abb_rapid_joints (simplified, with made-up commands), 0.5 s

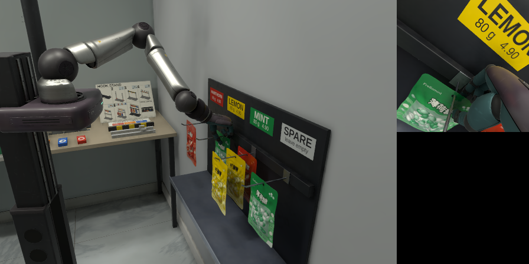R joints -44 76 -55 106 -32 -55 69, 614 68 1093, 23 7 -97, 93 27 24, 8, tips 15 30 125, 15 63 125, 6 44 74, -10 40 66, -21 39 59. Torso joints 977. Camera 438 -947 1522, 7 93 -36, 100 -8 0
MoveAbsJ [-44.2,76.1,-55.4,105.8,-32.0,-55.3,68.5], v10, fine, tool0;
g_MoveTo 8.0;
Set_thumb [14.9,30.2,124.6];
Set_index [15.2,62.7,125.1];
Set_middle [6.5,43.6,74.2];
Set_ring [-9.9,40.1,65.9];
Set_little [-21.4,39.2,59.5];
Set_torso [977.1];

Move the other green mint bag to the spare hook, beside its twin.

MoveAbsJ [-44.2,76.1,-55.3,105.6,-32.4,-55.0,68.7], v10, fine, tool0;
g_MoveTo 0.0;
Set_thumb [15.0,38.7,124.2];
Set_index [16.3,54.3,125.5];
Set_middle [6.4,43.6,74.1];
Set_ring [-10.0,40.4,65.4];
Set_little [-21.1,39.2,59.6];
